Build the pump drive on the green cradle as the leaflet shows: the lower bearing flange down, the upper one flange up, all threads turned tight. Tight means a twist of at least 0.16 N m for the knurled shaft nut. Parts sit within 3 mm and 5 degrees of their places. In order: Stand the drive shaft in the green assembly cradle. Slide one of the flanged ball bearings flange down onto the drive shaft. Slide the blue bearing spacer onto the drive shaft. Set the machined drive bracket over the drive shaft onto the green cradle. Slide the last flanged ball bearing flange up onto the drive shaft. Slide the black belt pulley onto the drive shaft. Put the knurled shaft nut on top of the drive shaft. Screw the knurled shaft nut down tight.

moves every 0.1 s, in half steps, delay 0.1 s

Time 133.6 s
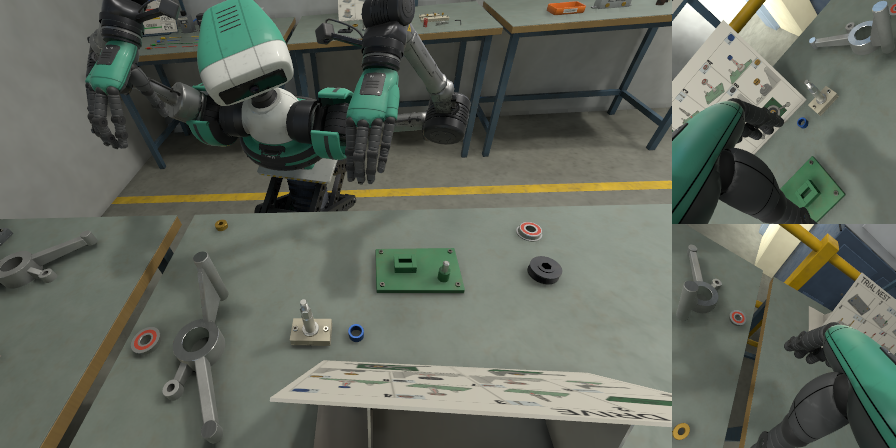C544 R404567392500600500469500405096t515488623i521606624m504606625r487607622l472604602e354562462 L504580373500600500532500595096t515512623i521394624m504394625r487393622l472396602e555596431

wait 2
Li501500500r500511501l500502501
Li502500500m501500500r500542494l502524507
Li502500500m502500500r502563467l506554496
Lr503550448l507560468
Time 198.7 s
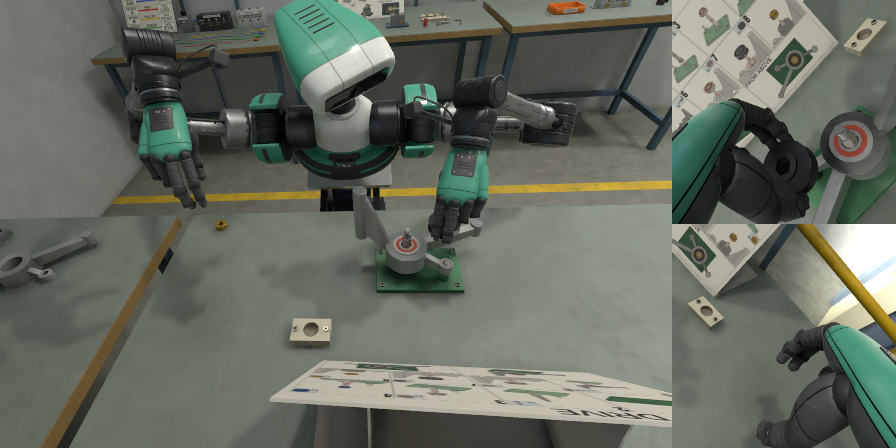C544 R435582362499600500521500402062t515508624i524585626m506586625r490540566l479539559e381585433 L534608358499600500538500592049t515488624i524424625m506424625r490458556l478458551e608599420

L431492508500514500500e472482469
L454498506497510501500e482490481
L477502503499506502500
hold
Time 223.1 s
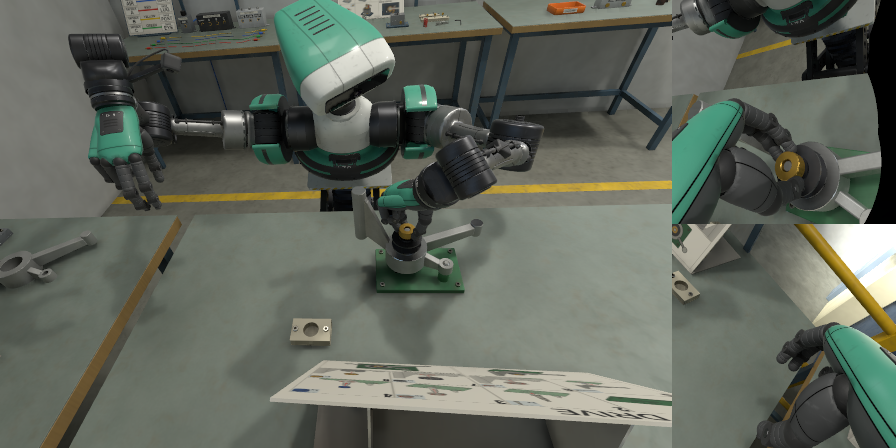C544 R415582362499600500521500402062t515508624i524585626m506586625r490540566l479539559e376590440 L523613359500600500558500419023t516473624i524435625m506435625r490457556l478459551e580595397

L498498504500498500500t500501500
L499498502500490500500t500501500i500498500m500498500
L499500502500452500500t500501500i500497500m500497500e541498522
L500500500500412500500t500502500i500497500m500496500
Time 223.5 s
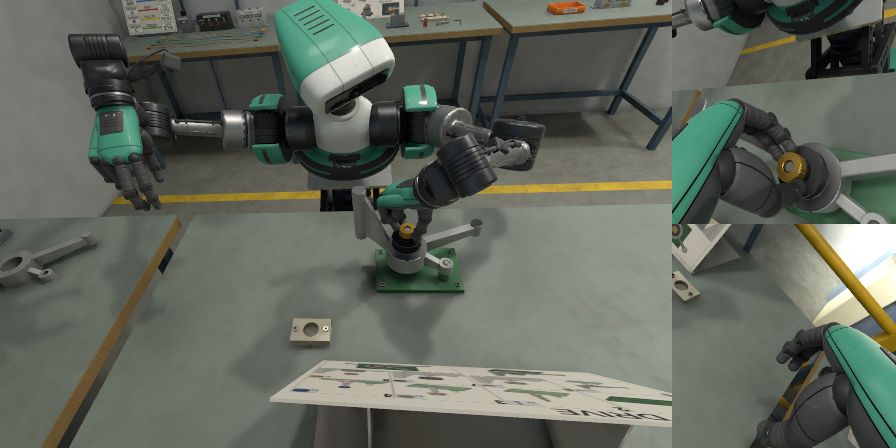C544 R414582362500600500521500402062t515508624i524585626m506586625r490540566l479539559e376590440 L522613360501600500569500427029t516476625i524433625m506433625r490457556l478459551e583595399

L502498501500388500500e588496559
L501498503497384501500
L501498503497384501500
L501498503499384502500r500501502l500501501
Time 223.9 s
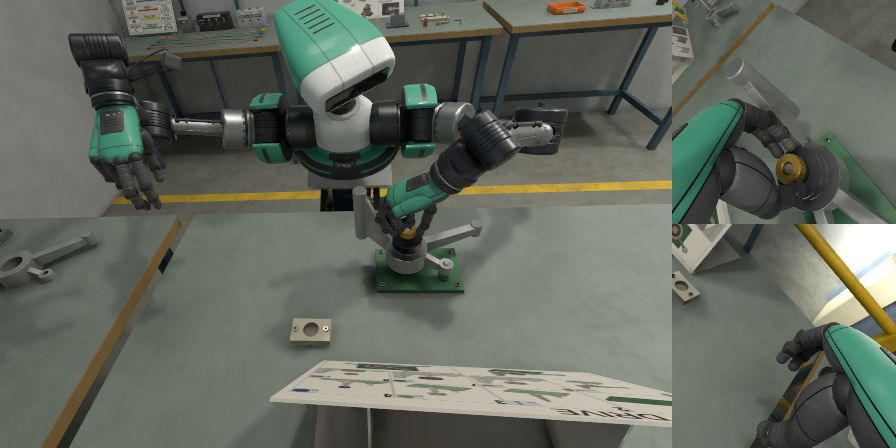C544 R415582362500600500521500402062t515508624i524585626m506586625r490540566l479539559e376589440 L522613360502600500600498498032t516477625i524431625m506430625r490457556l478459551e600595411

L500498500499382502500t499500500i500499500r500504504l501503503e548482562
L499498502497382501500r500501505l501502505
L499498502497384501500r500501503
L499498502497384501500r499499504l500500502
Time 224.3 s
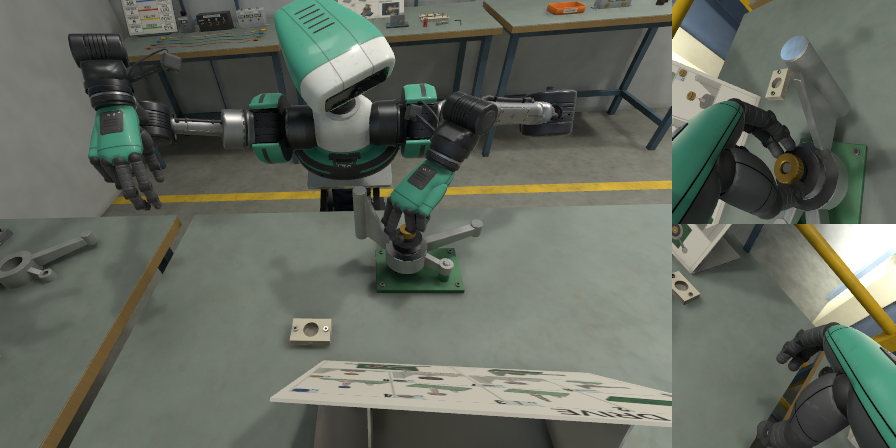C544 R415582362500600500521500402062t515508624i524585626m506586625r490540566l479539559e376589440 L522613360501600501569499572033t515477625i524430625m506430625r490459561l479461556e606591421

L500500500497384501500r499500503l500500502e475452498
L498500499496382498500r500499503
L498498499498382499500r500500502l501500502e437434473
L500496500499382497500t500496500i500502501m500503500r500501503l500500502
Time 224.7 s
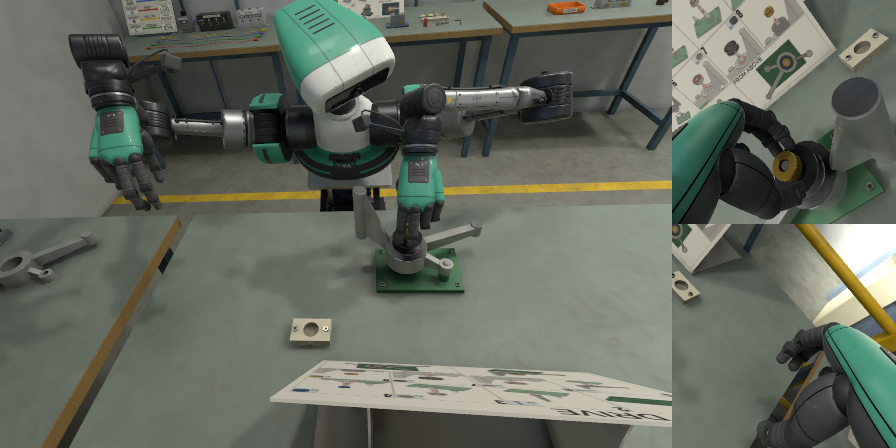C544 R415582362499600500521500402062t515508624i524585626m506586625r490540566l479539559e376589440 L522613360499600501494499600033t515477625i524430625m506430625r490458564l479461558e599580418

L502498501499382497500t500494500i500504501m500505500l500500502e411440464
L500500500499384497500t500494500i500505500m500505500
L500500500499384497500t500495500i500507500m500500499e402462465
L500498500499390497500t500499499i500502499m500502499e406464475
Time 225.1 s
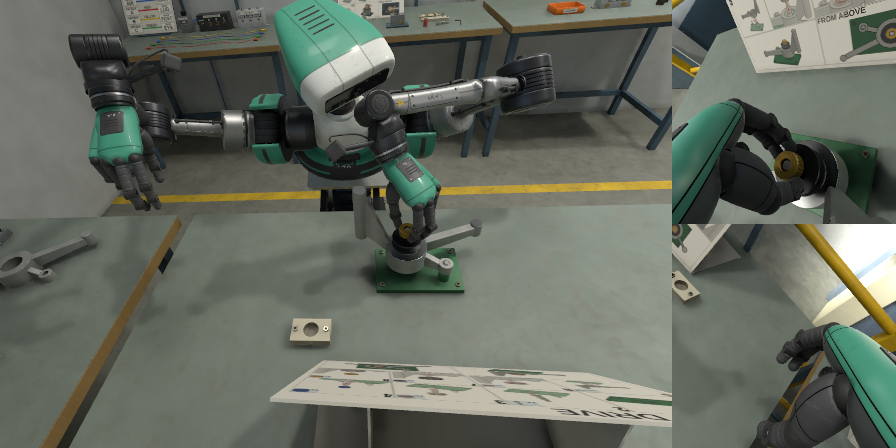C544 R415582362499600500521500402062t515508624i524585626m506586625r490540566l479539559e376590440 L522613360499600500423499563024t515472625i524434626m507432626r490460566l478461560e581571411

L499496502499428497500t501494498i499503499m500505498r500500499l501500499
Lt501489497i498505498m499508498r500500497l501500497
L503500503501498498500t502485496i499507498m499509497
L501500503503510499500i499507498r500500497l501500497
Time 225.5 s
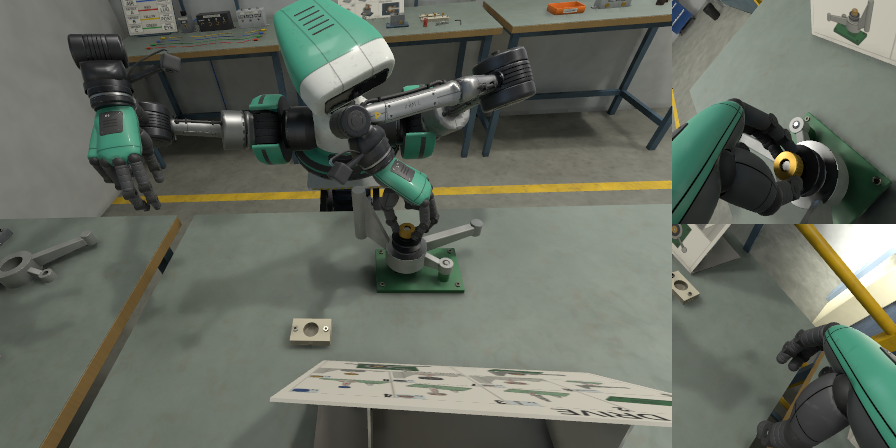C544 R415582362499600500521500402062t515508624i524585626m506586625r490540566l479539559e376590440 L523613360500600500407501536022t515471624i524435625m506433625r490460564l479461557e573568410

L499500502502546501500r500500497l501499497e532500516
L500498500500586500500
L501498503500610500500t500487496m500507498r500500497l500500498
L501498503500616500500l500500498
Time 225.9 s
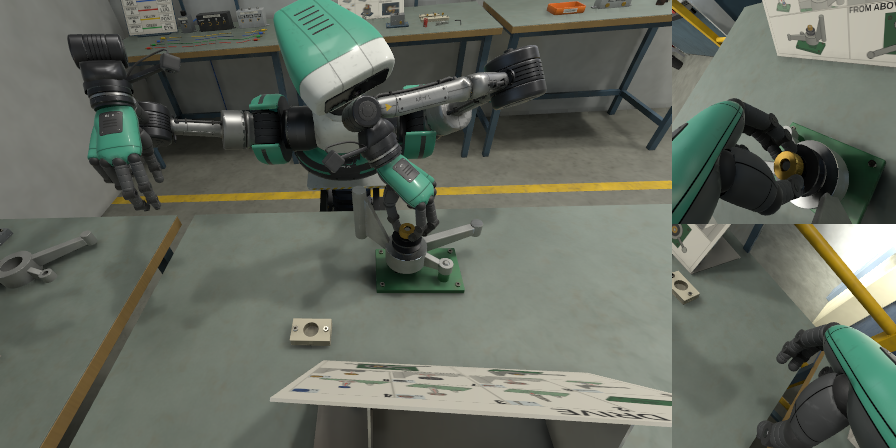C544 R415582362500600500521500402062t515508624i524585626m506586625r490540566l479539559e376590440 L522613360501600501436500577022t516471624i524435625m506434625r490460561l479460554e584570414

L499498502500618500500r500499497l500500498
L500500500500618500500
L502498501499618502500t499487496r500499498l500499499
L502498501501616503500
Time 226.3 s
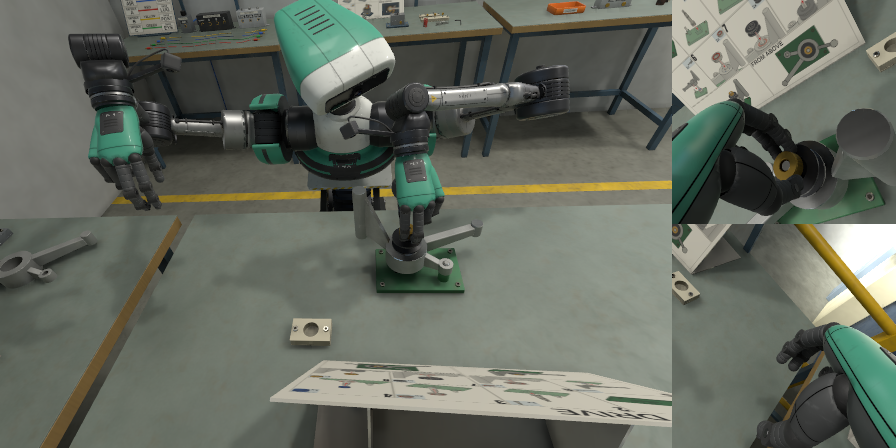C544 R415582362500600500521500402062t515508624i524585626m506586625r490540566l479539559e376590440 L522613360501600501514499599022t516471624i524435625m506433625r490459558l479460552e602584420

L500500500500616500500
L498498499500616500500r500499499l500499499e521542502
L500498500501616503500
L500498500501616503500
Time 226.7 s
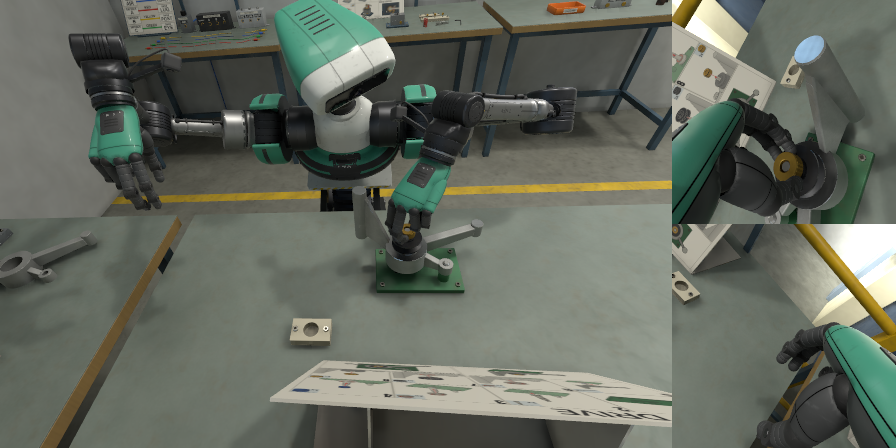C544 R415582362500600500521500402062t515508624i524585626m506586625r490540566l479539559e376590440 L523613360501600500582499557022t515471624i524436625m506434625r490458557l478459551e606593420

L498500499502618501500r499499499e465518450
L498500499500618500500
L498500499502618501500e434504435
L497500501503618499500
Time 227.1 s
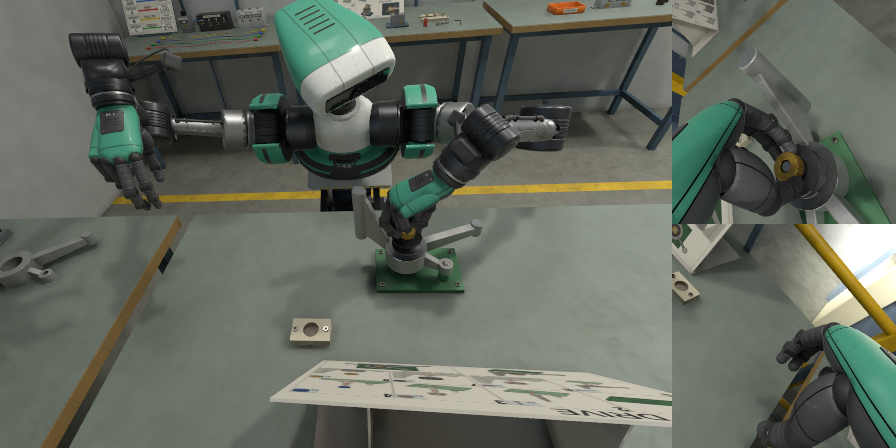C544 R415582362499600500521500402062t515508624i524585626m506586625r490540566l479539559e376589440 L523613360500600499598500479022t516471624i524436625m506434625r489457556l478459551e597596409

L496500500501618498500e406486434
L496500500501610498500
L497498503501572498500
L497500503503530497500
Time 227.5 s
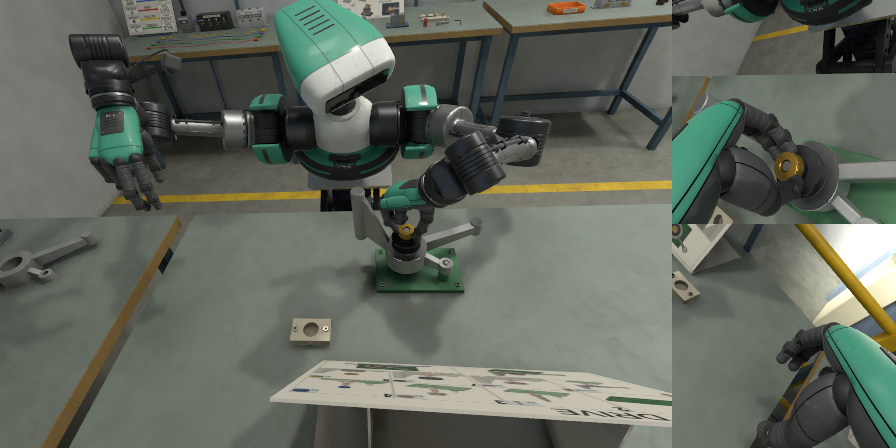C544 R415582362500600500521500402062t515508624i524585626m506586625r490540566l479539559e376590440 L523613359499600499560500420022t516472624i524436625m506435625r489457556l478459551e582595398

Lt498486497
hold
Lt498489497i499504499m500504498
Lt500496499i500501500m500501500
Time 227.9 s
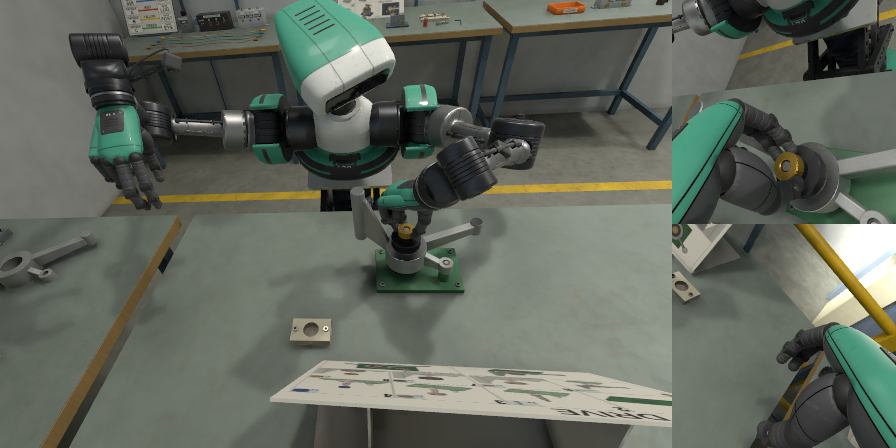C544 R415582362499600500521500402062t515508624i524585626m506586625r490540566l479539559e376590440 L523613360500600500558500419022t516472624i524436625m506434625r489457556l478459551e580595398

L497500501499498497500t500501500i500499500m500499500
Lt500501500i500499500m500499500
L499498502501490498500t500501500i500498500m500498500
L499498502500452500500t500502500i500498500m500497500e542496524
L499498502498410499500t500502499i500497500m500497500
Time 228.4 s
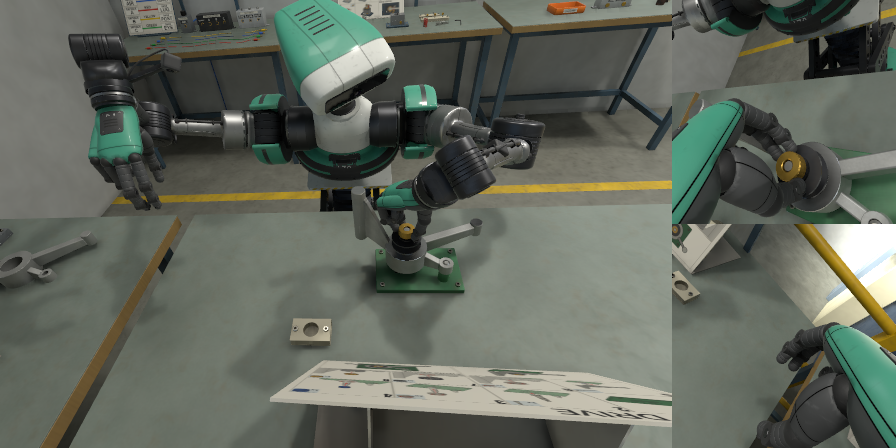C544 R415582362500600500521500402062t515508624i524585626m506586625r490540566l479539559e376590440 L522613360500600500563500422027t517475625i524433625m506433625r489457556l478459551e584594399

L503498503498388499500
Re501500498 L503500503499384502500t500500499e585500566
L501498503499384502500
L499498502499384502500
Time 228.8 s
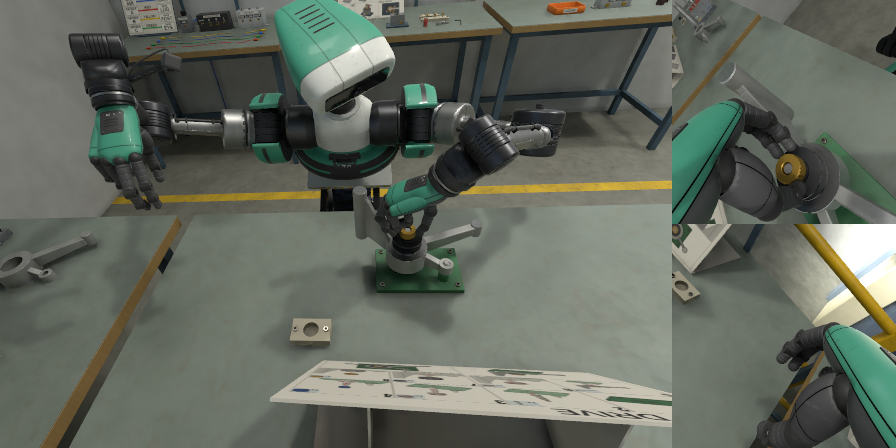C544 R415582362499600500521500402062t515508624i524585626m506586625r490540566l479539559e376589440 L522613360501600500599499488032t516477624i524431625m506430625r489457556l478459551e600594412

L499498502499382502500i500499500r500502502l501501502e546484561
L499500502497382501500t499500501m500499500r500501504l501503503
L499498502497384501500l500502505
L500498500497384501500r500500502l500501503e492460514
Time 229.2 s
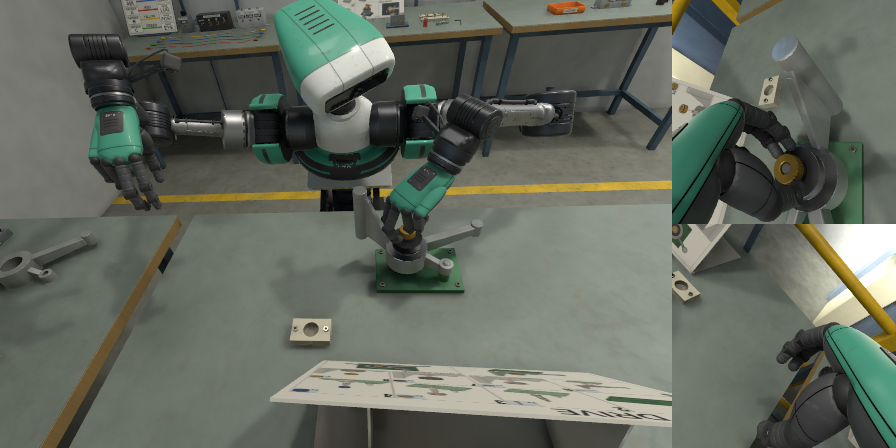C544 R415582362500600500521500402062t515508624i524585626m506586625r490540566l479539559e376590440 L522613360501600501576499565032t516477624i524430625m506430625r490459559l479461553e606590422

L500498500498382499500r501502504l500500502
L500498500498382499500l501500502e456450477
L500500500498382499500r500501503
L500500500499382497500t500497500i500503500m501503500r500499503l501500503
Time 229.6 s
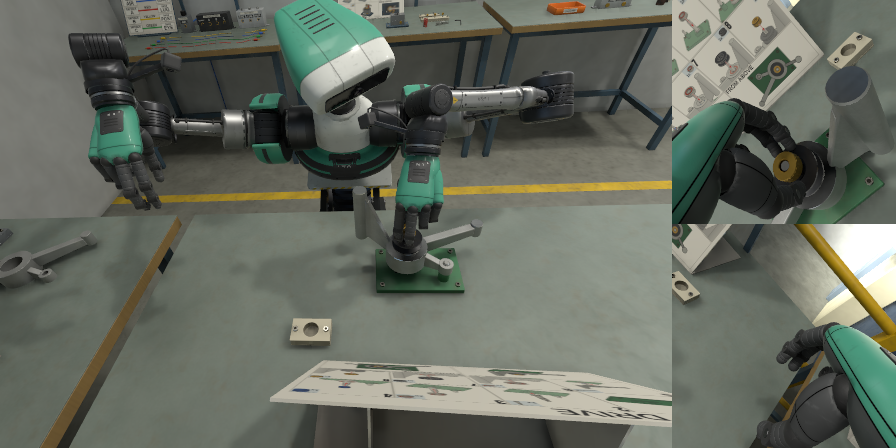C544 R415582362499600500521500402062t515508624i524585626m506586625r490540566l479539559e376589440 L522613360499600501504499600032t515477625i524430625m506429625r490460563l479461557e599581418

L500498500499382497500t500494500i500505500m501505500
L498498499499382497500i500505500m500505500r500500502e403450461
L500498500499382497500t500495500i500506500m499500500e400454469
L499498502500390496500t499500500i499501500m500502500e406456482
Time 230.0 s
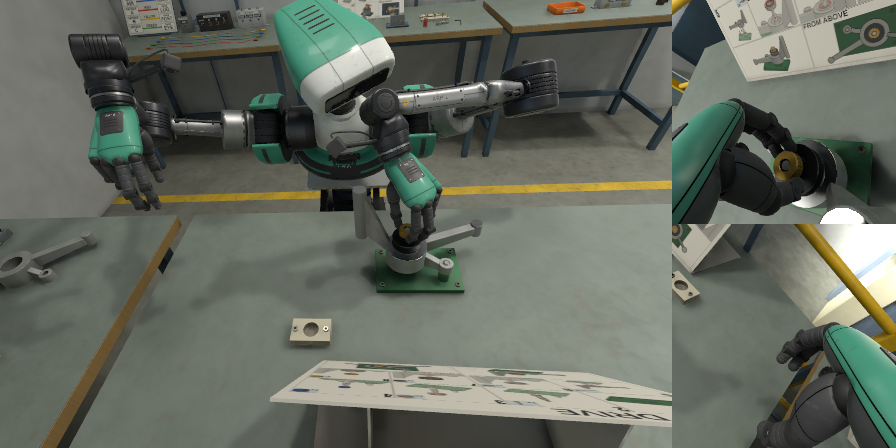C544 R415582362499600500521500402062t515508624i524585626m506586625r490540566l479539559e376589440 L522613360499600501429499571025t515472625i524434626m506432626r490460566l479461559e581571411

L501498503500430496500t500494498i499503499m500504498r500500499
Lt501490497i499505498m500507498r500500497l500500498
Lt501486496i499507498m499509497l501500497
L501498503500510500500t501491498i499504499m500506498r500500497
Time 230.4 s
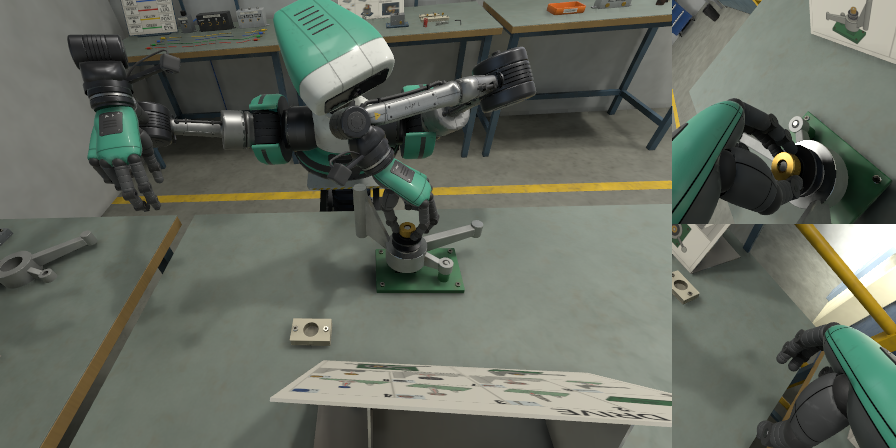C544 R415582362500600500521500402062t515508624i524585626m506586625r490540566l479539559e376590440 L522613360501600500407500536022t515470624i524436625m506432626r490460564l479461558e573568409

L499498502500546500500m500506498r500500497l501499497e534500517
L499498502500586500500t500489497i499504499m500507498r500500497
L501498503500610500500t499488496i499505498r500500497l500500498
L502498501500616500500t499487496i499506498r500500497l500500498
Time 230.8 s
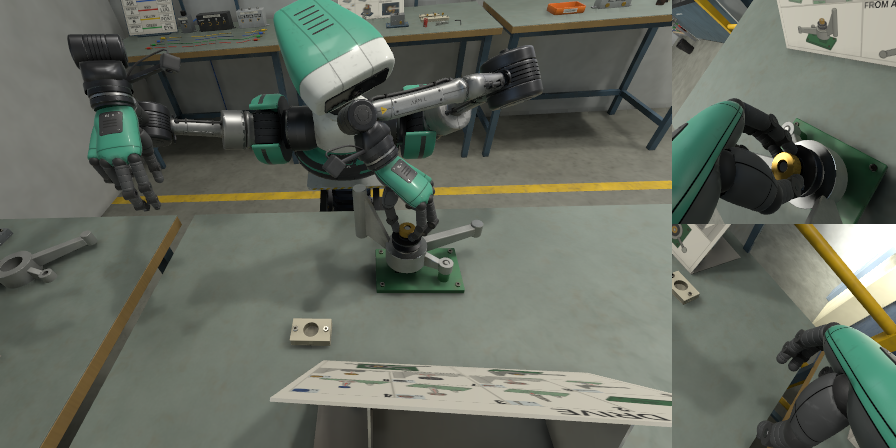C544 R415582362500600500521500402062t515508624i524585626m506586625r490540566l479539559e376589440 L522613360501600501428500570021t517470624i524436625m506432626r490460561l479460555e584571413

L502498501500618500500m500507497l500500498
L502498501500618500500t498488496r500499498l500499498
L502498501500618500500
L504498502499618502500
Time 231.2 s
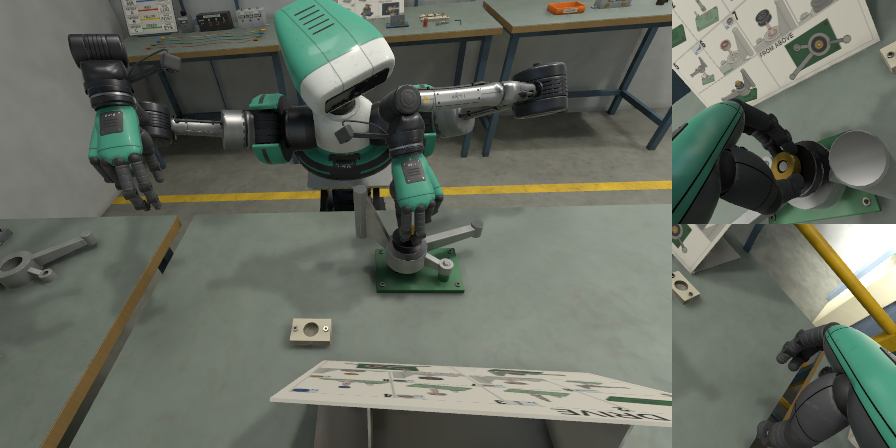C544 R415582362500600500521500402062t515508624i524585626m506586625r490540566l479539559e376590440 L522614360501600501503499600020t517470624i524436625m506433625r491460558l479460552e601583419

L503496499499618502500i499505499r499499499l500499499
L503496499499618502500
L502498496499618502500e502532486
L502498496501616503500t498487497r500499499
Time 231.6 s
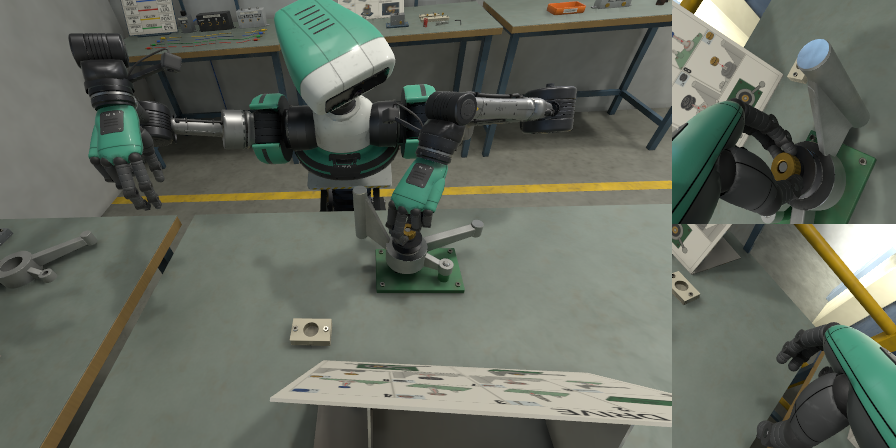C544 R415582362500600500521500402062t515508624i524585626m506586625r490540566l479539559e376589440 L522613361502600501576498565021t516470624i524437625m506433625r490459557l478459551e606593420

L499496497501616503500
L499498497501618503500e450508440
L497498497501620503500
L497498497502618501500
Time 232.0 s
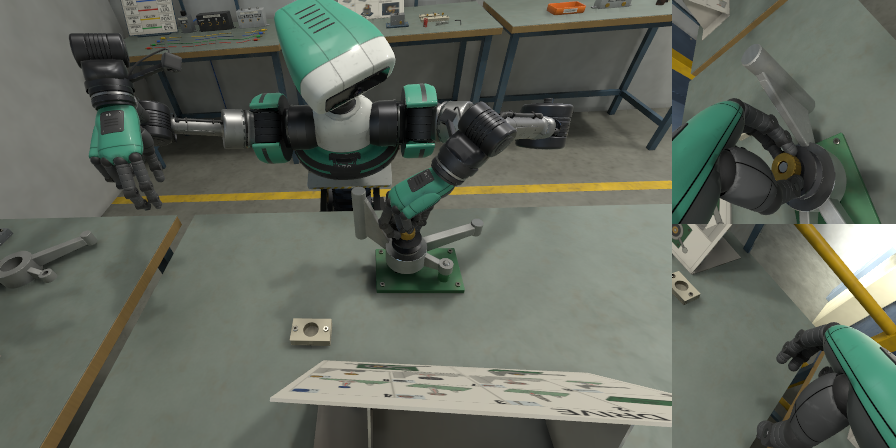C544 R415582362499600500521500402062t515508624i524585626m506586625r490540566l479539559e376590440 L523613360501600500599499489021t516471624i523437625m506433625r490458556l478459551e597595409

L496498498502618501500t497487496r500499499l500499500e410500436
L496500498502612501500
L496500500502574501500
hold
